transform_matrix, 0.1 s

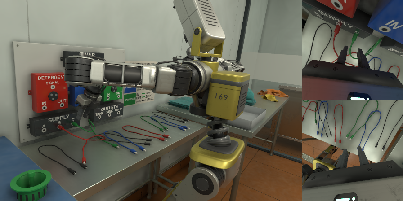R 298 -307 279, 13 34 -93, 42 -87 -26, 30. L 516 233 131, 43 5 -90, 12 -99 0, 30. Base. Camera -264 831 460, 54 -81 -24, -82 -57 8
right matrix: 0.900 0.416 0.128 0.298 0.354 -0.872 0.339 -0.307 0.253 -0.260 -0.932 0.279; gripper: 0.030
left matrix: 0.893 0.118 0.434 0.516 0.108 -0.993 0.048 0.233 0.436 0.005 -0.900 0.131; gripper: 0.030
base: 0.000 0.000 0.000

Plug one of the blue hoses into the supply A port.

left matrix: 0.839 0.447 0.311 0.482 0.421 -0.894 0.150 0.223 0.345 0.005 -0.939 0.135
base: 0.000 0.000 -0.001
